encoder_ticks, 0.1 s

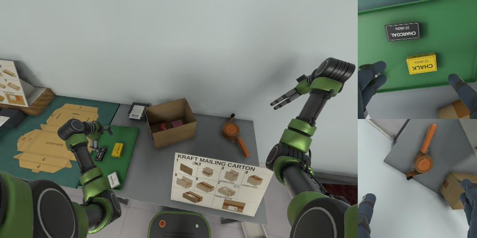R joints 29 40 89 5 -97 -150, 645 -463 359, 12 36 -92, -65 73 20, 126, tips 0 -75 146, 12 74 147, -12 74 147. L joints 36 8 101 32 -84 133, 491 436 135, -1 -6 -100, 96 -27 0, 95, tips 0 57 145, 12 -56 147, -12 -56 147. Torso joints 711. Base. Camera 108 4 908, 59 3 -81, 6 -100 0
2378,2508,3061,2101,947,339,126,0,-75,146,12,74,147,-12,74,147,2456,2134,3197,2418,1092,3564,95,0,57,145,12,-56,147,-12,-56,147,711,0,0,2048

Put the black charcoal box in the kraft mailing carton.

2378,2508,3061,2100,947,339,126,0,-76,145,12,74,146,-12,74,147,2514,2121,3154,2383,1180,3554,96,0,57,145,12,-56,146,-12,-56,146,711,0,0,2048
